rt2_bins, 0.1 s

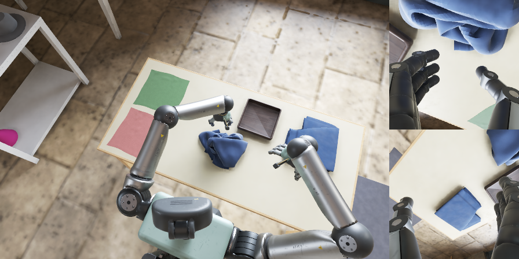R 459 -284 365, 1 0 -100, 58 82 0, 126, tips 0 -75 145, 23 74 147, 0 74 147, -23 74 147. L 635 64 129, 0 0 -100, -57 82 0, 57, tips 0 44 145, 23 -31 147, 0 -31 147, -23 -31 147. Base. Camera 67 -65 1443, 34 17 -93, 38 -92 -3

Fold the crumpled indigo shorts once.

0 128 128 128 128 128 128 0 128 128 128 128 128 128 128 128 128 128 128 128 129 128 124 128 128 128 165 128 126 128 128 130 128 128 130 128 128 130 128 128 128 128
